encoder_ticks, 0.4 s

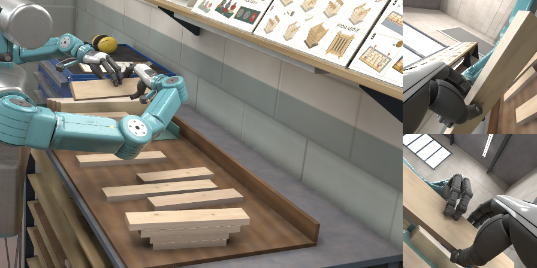R joints 88 -2 -55 57 133 -59 -67, 524 182 214, -19 76 -62, -15 60 79, 55, tips 16 10 125, 21 80 125, 4 80 126. L joints 75 81 -45 128 124 -32 -44, 472 184 221, 48 -48 -74, -17 77 -61, 12, tips 15 -32 124, 21 -59 125, 4 -59 125. Torso joints 203. Base. Camera -123 -1660 696, 42 85 -31, 90 -42 10
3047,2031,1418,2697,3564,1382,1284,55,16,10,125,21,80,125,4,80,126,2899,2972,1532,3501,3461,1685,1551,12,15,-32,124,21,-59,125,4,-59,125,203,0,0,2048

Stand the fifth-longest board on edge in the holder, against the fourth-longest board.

3063,2106,1422,2759,3551,1360,1345,68,15,2,124,21,90,125,4,90,126,2899,2973,1532,3501,3461,1685,1550,0,17,-48,118,20,-48,121,4,-54,123,203,0,0,2048
